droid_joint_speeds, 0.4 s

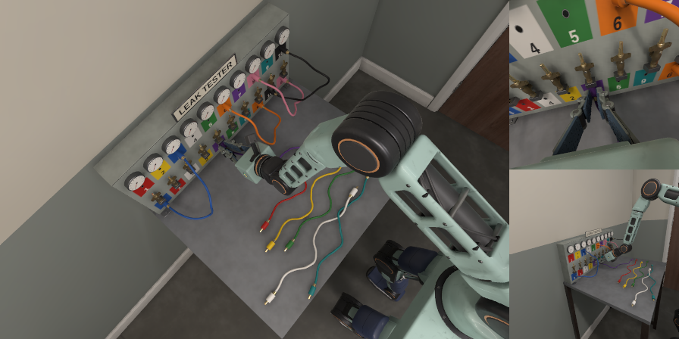R joints 3 59 6 106 4 -44 -8, 720 22 67, 86 1 -51, 1 -100 0, 13. Torso joints 405. Base. Camera 319 224 938, 30 -21 -93, -75 -65 -10

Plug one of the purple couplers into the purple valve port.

[-0.02, 0.04, -0.01, -0.08, 0.04, -0.01, -0.01, 1.00, 0.000, 0.000, 0.000, 0.000]
